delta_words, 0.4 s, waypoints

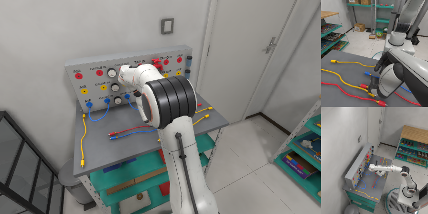R 32 543 576, 43 86 28, 35 13 -93, 11, tips 24 43 154, 25 90 157, 9 62 105, -14 57 94, -30 55 85. Base. Head -23 38. Camera 586, 0 62 78, 100 0 0

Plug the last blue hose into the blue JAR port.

R right 3 down 8 near 2 cw 2t500500500i500500500m500500500r500500500l500500500 B500500500
